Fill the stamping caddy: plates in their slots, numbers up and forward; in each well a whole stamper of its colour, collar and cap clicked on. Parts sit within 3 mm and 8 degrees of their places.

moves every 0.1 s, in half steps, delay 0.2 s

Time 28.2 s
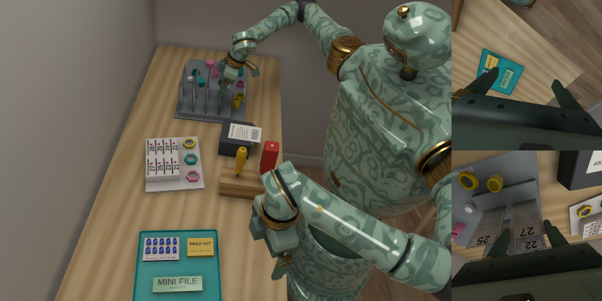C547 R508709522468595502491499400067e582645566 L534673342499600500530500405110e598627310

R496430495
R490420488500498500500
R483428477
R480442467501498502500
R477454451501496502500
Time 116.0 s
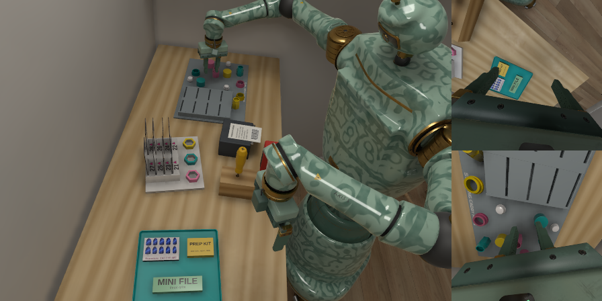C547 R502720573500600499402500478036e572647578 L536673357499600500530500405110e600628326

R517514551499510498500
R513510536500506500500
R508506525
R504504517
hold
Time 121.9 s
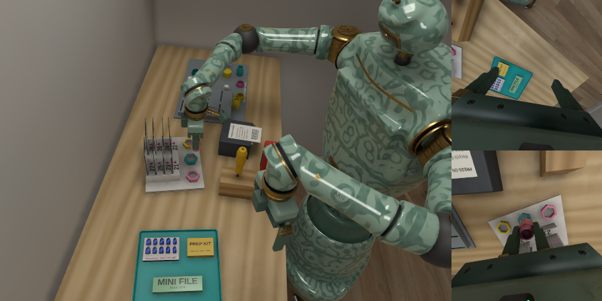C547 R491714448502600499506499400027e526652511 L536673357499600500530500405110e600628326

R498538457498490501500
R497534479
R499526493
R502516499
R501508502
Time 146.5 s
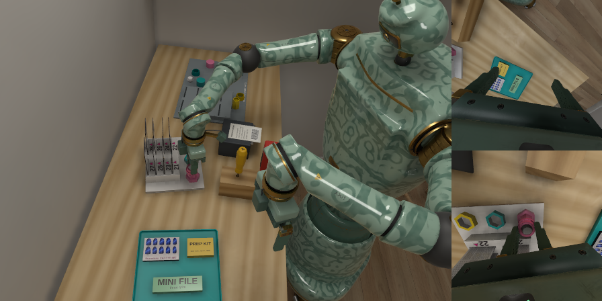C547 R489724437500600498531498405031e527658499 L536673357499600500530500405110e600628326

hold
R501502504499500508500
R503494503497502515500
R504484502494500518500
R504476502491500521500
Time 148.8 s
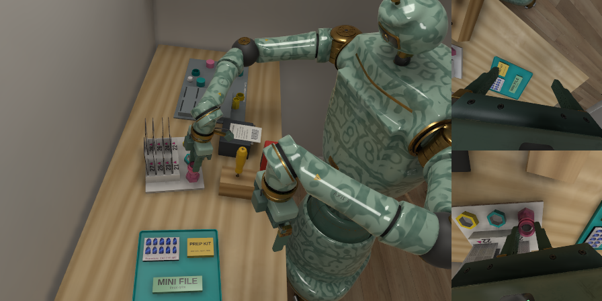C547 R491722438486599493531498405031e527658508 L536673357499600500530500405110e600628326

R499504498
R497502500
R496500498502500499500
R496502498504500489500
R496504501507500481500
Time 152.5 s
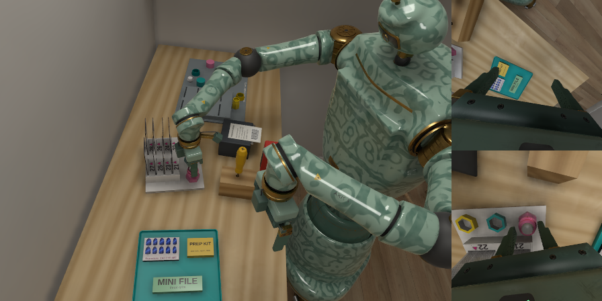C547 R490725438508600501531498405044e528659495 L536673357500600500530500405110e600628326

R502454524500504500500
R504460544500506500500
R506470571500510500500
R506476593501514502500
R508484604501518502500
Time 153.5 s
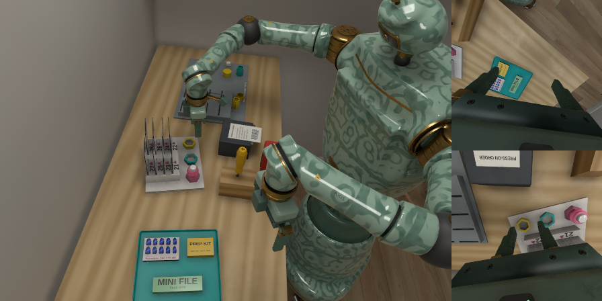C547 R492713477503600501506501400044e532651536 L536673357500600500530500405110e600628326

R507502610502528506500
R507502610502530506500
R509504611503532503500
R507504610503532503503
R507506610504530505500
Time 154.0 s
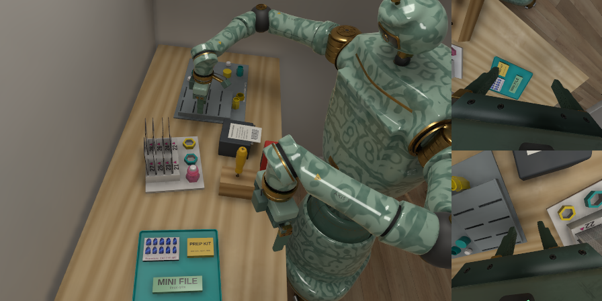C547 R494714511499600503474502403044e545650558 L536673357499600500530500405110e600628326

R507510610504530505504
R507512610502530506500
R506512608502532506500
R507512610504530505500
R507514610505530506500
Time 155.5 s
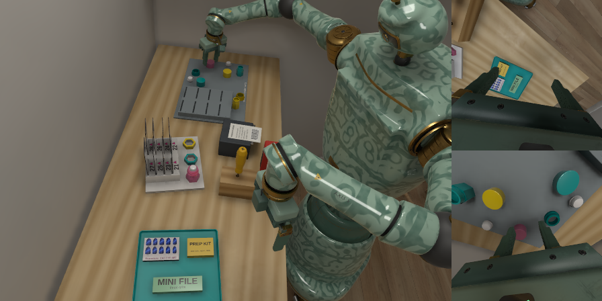C547 R498725596492599512417500444048e571648577 L536673357499600500530500405110e600628326

R501502528
R500502518
R501500510
hold
hold
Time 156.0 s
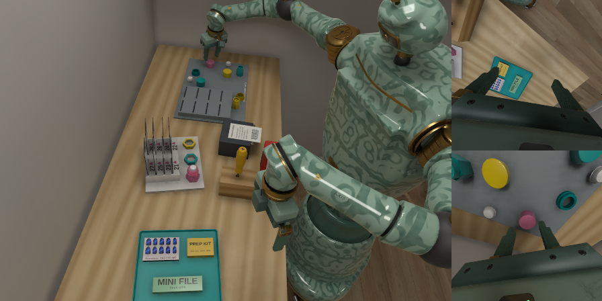C547 R499726604491599513416500445048e570649577 L536673357499600500530500405110e600628326

hold
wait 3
R496518498
R493534498499502498500
R496540498
R500536500
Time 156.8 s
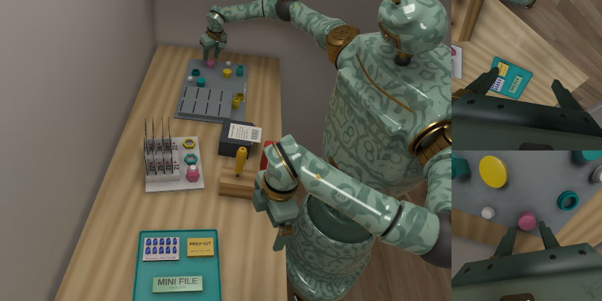C547 R498731604492599512416500446048e567651575 L536673357499600500530500405110e600628326

R502520499
hold
R500498500
R501498502500500500460
R500498500500500500460
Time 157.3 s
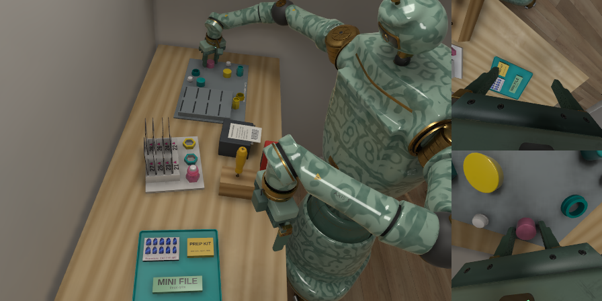C547 R498735604492599512416500446048e566653574 L536673357499600500530500405110e600628326

R500500500500500500462
hold
hold
hold
R500480497
R499460493
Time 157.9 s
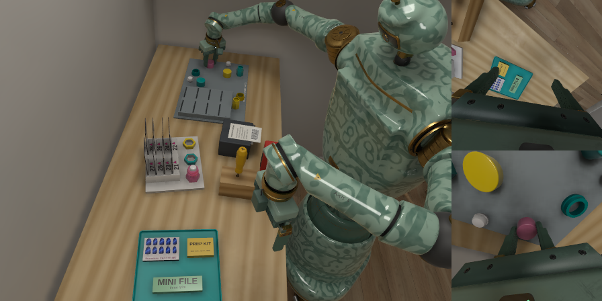C547 R498735604492599512416500446037e565653574 L536673357499600500530500405110e600628326

R500454479501498502500
R500456460501494502500
R498460436498490501500
R495466415498486501500
R496474403500482503500
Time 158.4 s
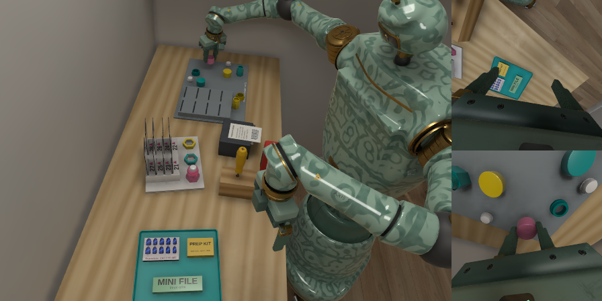C547 R497724595490599513418499442037e571648577 L536673357500600500530500405110e600628326

R494480397501480504500
R494484395500480506500
R492486393498478504500
R494488395500474503500
R494488395501474504500
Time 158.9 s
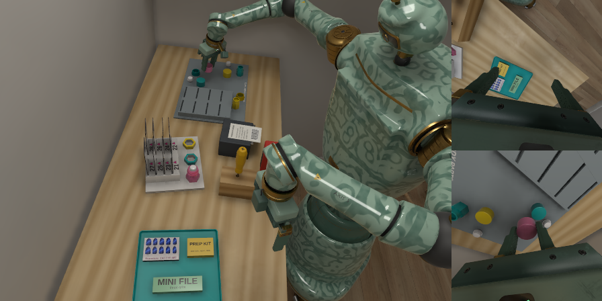C547 R495718564483598511433497426037e573647578 L536673357500600500530500405110e600628326

R495488393500472506500
R495488393500472506500e470502486
R492488393500472506500
R492488393501470507500
R497492395502470506500
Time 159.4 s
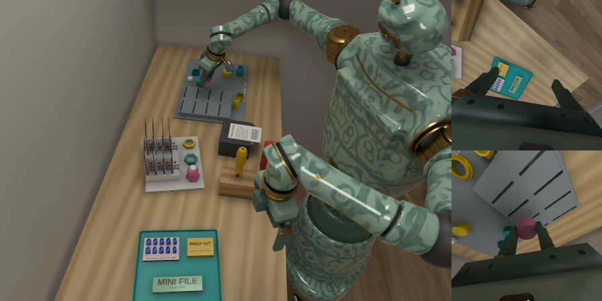C547 R493715537476597508452495412037e565648574 L536673357500600500530500405110e600628326

R495490396501470504500
R494488395500470506500
R492488393501470507500
R494490395501470507500
R495490393501472507500
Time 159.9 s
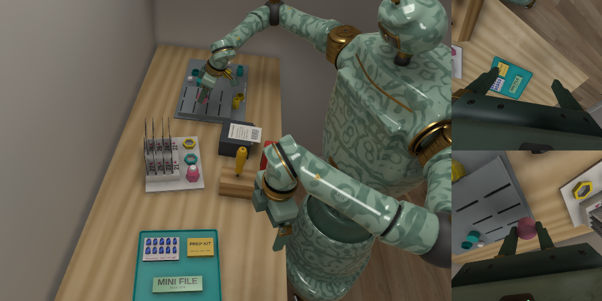C547 R492712505469595501482495402037e552651565 L536673357500600500530500405110e600628326

R495490393501472507500
R495492393501472504500
R495492396501474504500
R495492396500476506500
R495494393500476506500
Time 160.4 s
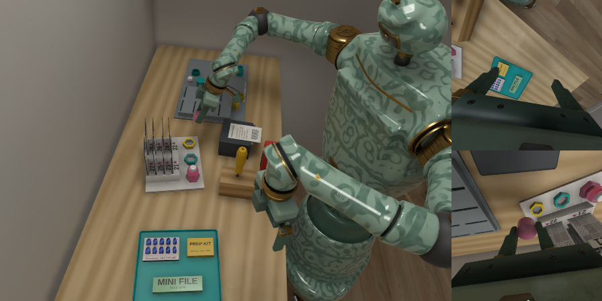C547 R490710479465594495506496400037e538653548 L536673357500600500530500405110e600628326

R495498393500478506500
R497502395500480506500
R499506398501482504500
R502514414501486504500
R502524432500490503500
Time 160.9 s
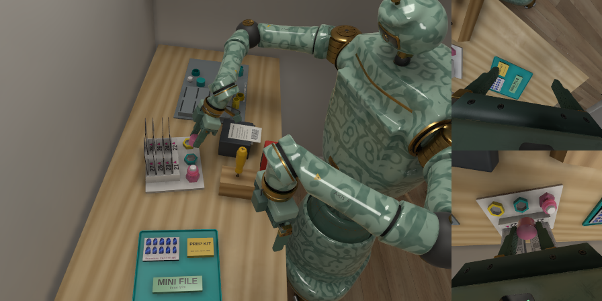C547 R489710449463592488526498403037e529654526 L536673357500600500530500405110e600628326

R503528458498494501500
R505528478
R502522490
R502516499
R503510500
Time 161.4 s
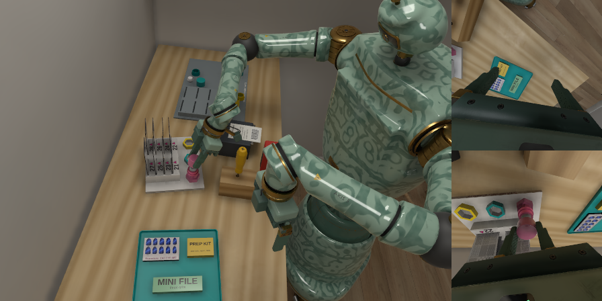C547 R490718438463592486531498405037e528658516 L536673357499600500530500405110e600628326

hold
hold
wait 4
R500506503
R500512503501498502500
R498512501
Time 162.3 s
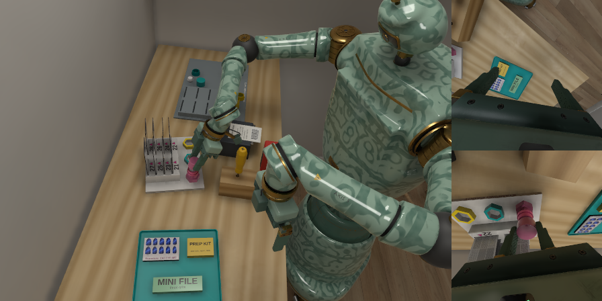C547 R490719438463592486531498405037e528659516 L536673357499600500530500405110e600628326

R500508500
R500504500
R500502500
R500502500
R497502500
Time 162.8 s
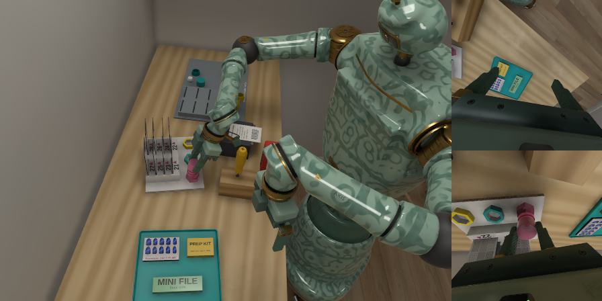C547 R490722438462592486531499405037e528660515 L536673357499600500530500405110e600628326

R496502498
R496502498
R496502498502500493500
R497504500504502486500
R496506501506502482500
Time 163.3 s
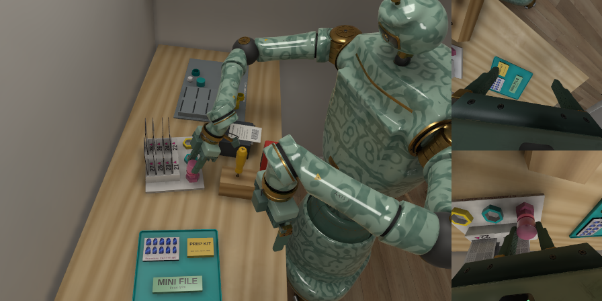C547 R489723438466593487531498405037e528661514 L536673357499600500530500405110e600628326

R496506501507500481500
R497506503507500484500
R498506501507500486500
R498506501505500490500
R498504501503500495500
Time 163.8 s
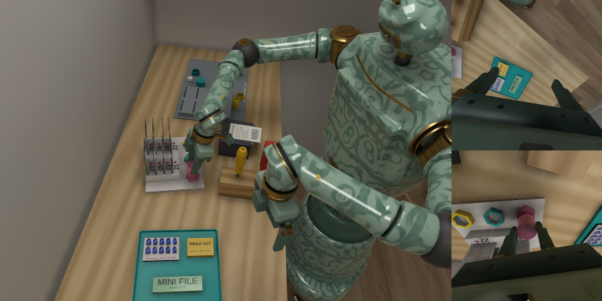C547 R489724438481598492531498405037e527659508 L536673357499600500530500405110e600628326

hold
R500504503500500500500
hold
R498502501
R498504501
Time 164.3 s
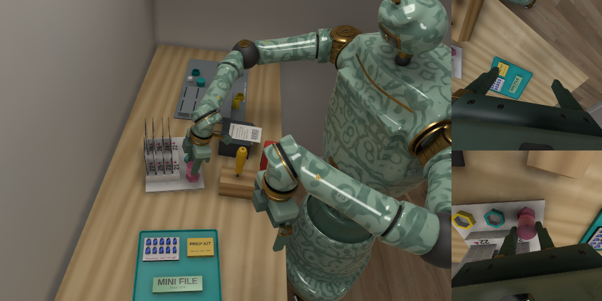C547 R489724438484599493531498405037e527659507 L536673357499600500530500405110e600628326

R498512501
R500520503
R498524504
R497526503
R497528503
R498526504
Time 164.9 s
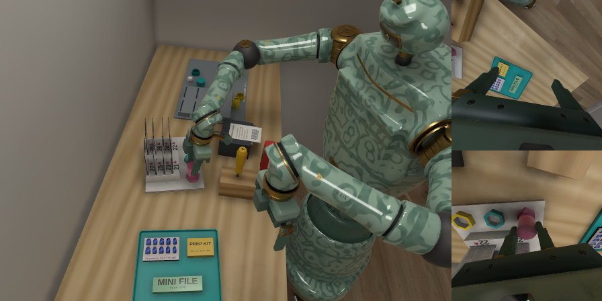C547 R489724437484598493531498405037e527659507 L536672357499600500530500405110e600628326

R498518504
R498510504
R498500504
R498494501
R498492501
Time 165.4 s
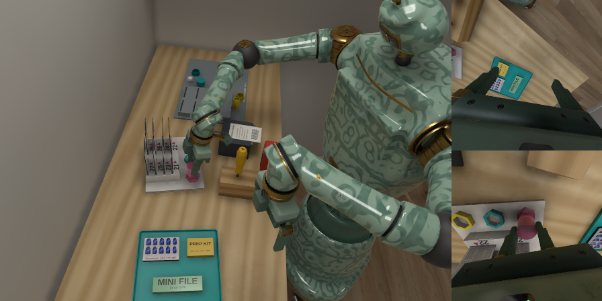C547 R489724437484599493532498405037e527659507 L536673357499600500530500405110e600628326

hold
hold
hold
hold
R500504503
R500508503501500502512
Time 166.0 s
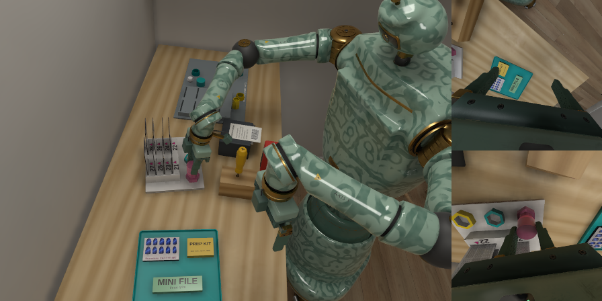C547 R489724437485599493531498405037e527659507 L536673357499600500530500405110e600628326

hold
R498502501
hold
hold
hold
R501478502
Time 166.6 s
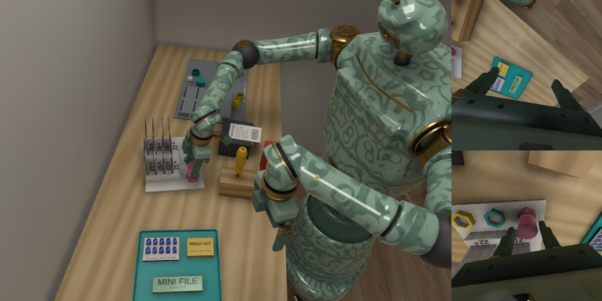C547 R489725438484599494531499405049e527659507 L536673357499600500530500405110e600628326

R501458502
R502452511499502498500
R507456526499504498500
R512462551500508500500
R519472574499514498500e507490573
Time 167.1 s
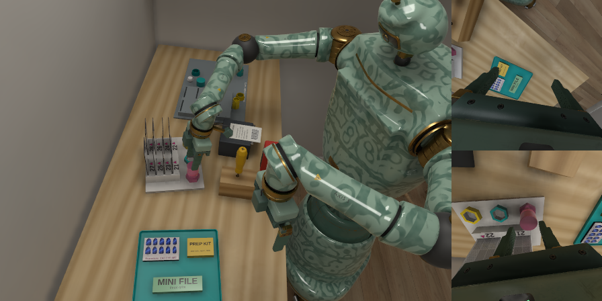C547 R490714442484599493529498404049e526653511 L536673357500600500530500405110e600628326

R524482590499520496500e515498588
R529492601499524496500
R530498606499528496500
R532502607500530494500
R534506608499532493500
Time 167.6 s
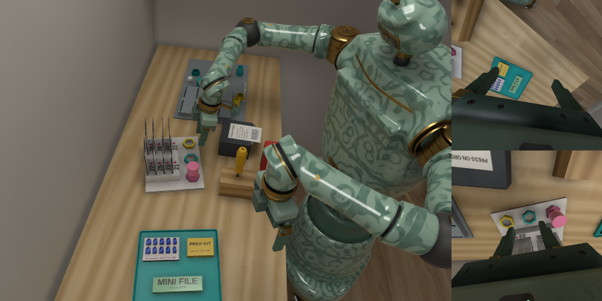C547 R495711465485599495511497401049e532652535 L536673357500600500530500405110e600628326

R533508606498534494500
R532508607499536496500
R532508605500538494497
R532510602499538493500
R532510602498538494500
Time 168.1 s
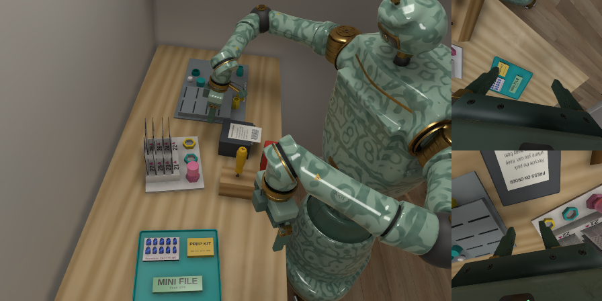C547 R504713494488599498478496403046e546651558 L536673357499600500530500405110e600628326

R529508601499538496500
R531508600499538496497
R532508599499538493500
R529508599499538493500
R531510600499538496500
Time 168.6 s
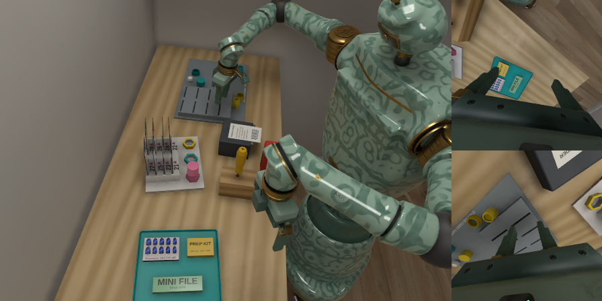C547 R513716525493600500442496419043e566648574 L536673357499600500530500405110e600628326

R532510602499536496497
R533510603499536496500
R532510605499534496500
R532510605499532496500
R531510603499532496500
